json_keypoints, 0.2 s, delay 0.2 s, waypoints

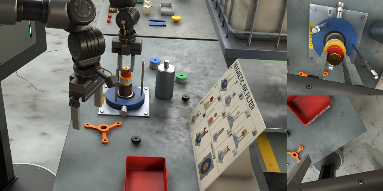R 563 -266 283, 0 0 -100, 0 -100 0, 110. L 452 235 156, 0 0 -100, 95 31 1, 34. Base. Camera 1044 -1108 947, -30 79 -53, 92 39 5
{"right": {"points": [563.5, -266.4, 402.8, 563.3, -201.4, 282.8, 563.3, -331.4, 282.8]}, "left": {"points": [452.0, 234.3, 276.2, 478.0, 243.0, 156.4, 427.0, 226.4, 156.1]}, "base": [0.0, 0.0, 0.000]}

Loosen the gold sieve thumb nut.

{"right": {"points": [563.5, -266.5, 403.0, 563.4, -201.5, 283.1, 563.4, -331.5, 283.0]}, "left": {"points": [451.4, 234.7, 276.6, 461.4, 231.3, 156.6, 442.6, 238.2, 156.5]}, "base": [0.1, 0.0, -0.001]}
